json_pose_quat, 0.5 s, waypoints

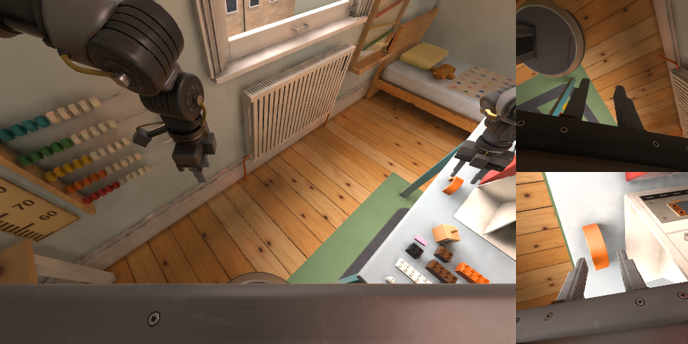R 490 -707 68, -17 -15 -97, -70 -68 23, 43. L 400 134 232, 0 0 -100, 100 0 0, 36. Base. Head 0 55. Camera 122 0 622, 57 0 -82, 0 -100 0
{"right": {"position": [0.490, -0.707, 0.068], "rotation": [0.105, 0.914, -0.389, -0.049], "gripper": 0.043}, "left": {"position": [0.400, 0.134, 0.232], "rotation": [0.001, -0.706, -0.708, 0.000], "gripper": 0.036}, "base": [0.000, 0.000, 0.000], "head": [-0.001, 0.960]}

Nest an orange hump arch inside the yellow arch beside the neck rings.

{"right": {"position": [0.490, -0.707, 0.049], "rotation": [0.107, 0.914, -0.390, -0.044]}, "head": [-0.002, 0.960]}
